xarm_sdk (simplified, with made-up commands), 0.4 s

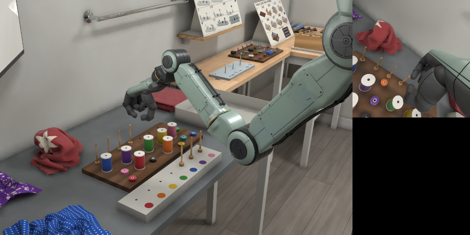R 717 206 130, 5 2 -100, 89 46 5, 6, tips 22 38 128, 24 75 131, 8 52 90, -14 48 80. Base. Camera -435 684 701, 80 -43 -41, -47 -88 1
arm.set_servo_cartesian([716.9, 206.3, 130.2, 177.1, 0.1, 117.3])
arm.set_gripper_position(46)
arm.move_thumb(22.3, 38.5, 128.4)
arm.move_index(23.7, 75.1, 130.6)
arm.move_middle(8.0, 52.4, 89.6)
arm.move_ring(-13.7, 48.3, 79.8)
base.move(0.0, 0.0, 0.0)

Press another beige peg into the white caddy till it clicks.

arm.set_servo_cartesian([764.2, 223.6, 84.3, 176.7, -0.1, 117.4])
arm.move_thumb(22.3, 37.6, 128.4)
arm.move_index(23.8, 74.9, 129.7)
arm.move_middle(8.0, 52.9, 89.8)
arm.move_ring(-13.7, 48.3, 79.9)
base.move(0.1, 0.0, 0.0)
